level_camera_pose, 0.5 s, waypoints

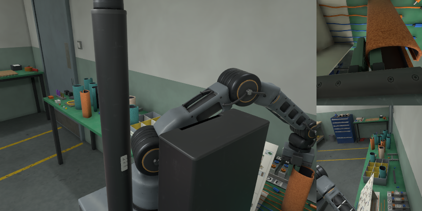R 524 524 683, 0 100 -1, 84 0 -54, 7. Base. Camera 707, 1 36 93, 100 -2 0
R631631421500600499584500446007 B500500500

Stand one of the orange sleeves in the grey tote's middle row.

R631584421500600499584500446000
